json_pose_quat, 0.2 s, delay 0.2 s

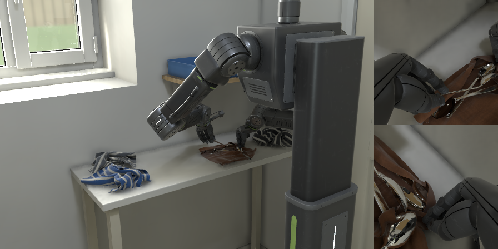R 484 -182 812, 11 -4 -99, 99 -10 11, 0, tips 12 38 103, 20 39 105, 4 38 103, -9 36 47, -19 35 43. L 495 -32 867, -8 -34 -94, -93 37 -6, 0, tips 11 -37 104, 22 -46 106, 3 -43 105, -11 -39 102, -23 -40 91. Base. Camera -828 902 1420, 82 -50 -29, -53 -85 -3
{"right": {"position": [0.484, -0.182, 0.812], "rotation": [0.051, 0.740, 0.670, 0.028], "gripper": 0.000, "thumb": [0.012, 0.038, 0.103], "index": [0.020, 0.039, 0.105], "middle": [0.004, 0.038, 0.103], "ring": [-0.009, 0.036, 0.047], "little": [-0.019, 0.035, 0.043]}, "left": {"position": [0.495, -0.032, 0.867], "rotation": [0.132, 0.549, -0.816, 0.123], "gripper": 0.000, "thumb": [0.011, -0.037, 0.104], "index": [0.022, -0.046, 0.106], "middle": [0.003, -0.043, 0.105], "ring": [-0.011, -0.039, 0.102], "little": [-0.023, -0.040, 0.091]}, "base": [0.000, 0.000, 0.000]}

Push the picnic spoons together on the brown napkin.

{"right": {"position": [0.483, -0.183, 0.809], "rotation": [0.051, 0.740, 0.670, 0.026], "thumb": [0.015, 0.049, 0.097], "index": [0.017, 0.031, 0.101], "middle": [0.004, 0.033, 0.100], "little": [-0.018, 0.035, 0.043]}, "left": {"position": [0.497, -0.024, 0.870], "rotation": [0.131, 0.549, -0.817, 0.121], "thumb": [0.011, -0.053, 0.097], "index": [0.017, -0.033, 0.101], "middle": [0.004, -0.037, 0.102]}}
